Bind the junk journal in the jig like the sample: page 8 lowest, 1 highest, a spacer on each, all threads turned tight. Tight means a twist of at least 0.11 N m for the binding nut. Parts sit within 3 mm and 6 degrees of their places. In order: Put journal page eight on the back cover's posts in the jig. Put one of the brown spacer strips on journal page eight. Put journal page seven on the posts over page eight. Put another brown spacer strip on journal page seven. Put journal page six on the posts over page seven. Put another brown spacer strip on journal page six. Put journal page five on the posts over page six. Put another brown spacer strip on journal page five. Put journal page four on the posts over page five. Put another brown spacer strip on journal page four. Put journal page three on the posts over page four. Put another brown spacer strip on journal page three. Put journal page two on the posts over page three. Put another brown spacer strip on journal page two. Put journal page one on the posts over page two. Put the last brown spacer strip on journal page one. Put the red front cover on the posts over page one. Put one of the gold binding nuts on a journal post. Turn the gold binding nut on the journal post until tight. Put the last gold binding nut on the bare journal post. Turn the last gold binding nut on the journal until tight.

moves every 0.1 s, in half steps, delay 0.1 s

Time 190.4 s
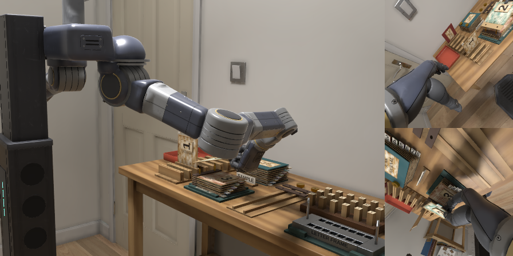C510 R533577572436509577505600492000t516541623i524553625m509554625r491534565l479540552e517539472 L433542645490599493408488463096t515512623i521394624m504394625r487393622l472396602e353534657

R498518501506502508500
R497518499505502507500
R499516498504500505500
R499512498
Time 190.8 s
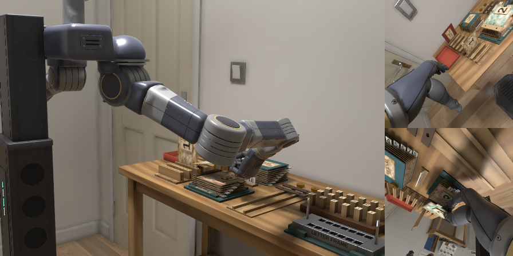C510 R533581573437503577500600496000t516541623i524553625m509554625r491534565l479540552e515544473 L433542645490599493408488463096t515512623i521394624m504394625r487393622l472396602e353534657

R497510499
R497510499500500500500
R499508498
R499508498
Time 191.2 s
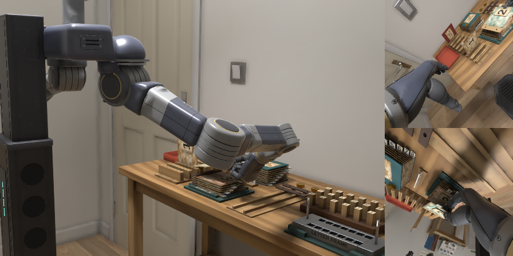C510 R533583572436503577500600496000t516541623i524553625m509554625r491534565l479540552e515545474 L433542645490599493408488463096t515512623i521394624m504394625r487393622l472396602e353534657

R497508499
R497508499
R497508499
R497508499
